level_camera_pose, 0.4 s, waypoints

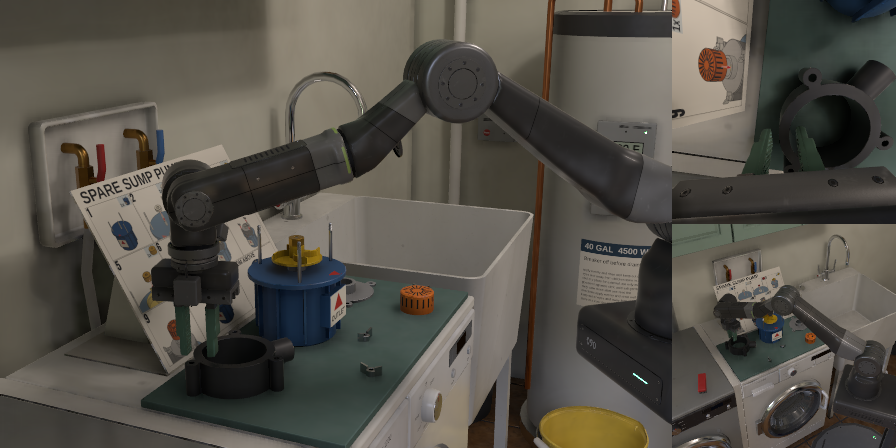R -195 469 1058, 0 100 0, 99 0 -15, 28. Camera 530, 0 27 96, 100 1 0
R451617514500600500599500485028

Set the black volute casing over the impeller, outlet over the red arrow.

R451618515500600500599500485000
